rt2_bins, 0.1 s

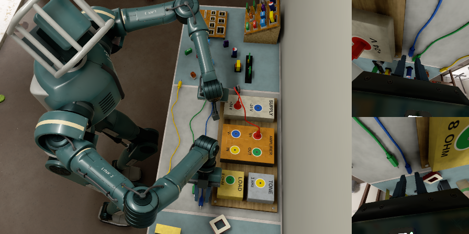R 452 -261 842, -2 -47 -88, 100 -4 -1, 24. L 462 149 844, 2 47 -88, -100 4 0, 24. Base. Camera 482 -697 2070, -11 51 -85, 99 12 -5

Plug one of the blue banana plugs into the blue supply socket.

0 128 129 123 128 128 132 207 128 128 122 128 128 130 207 128 128 128
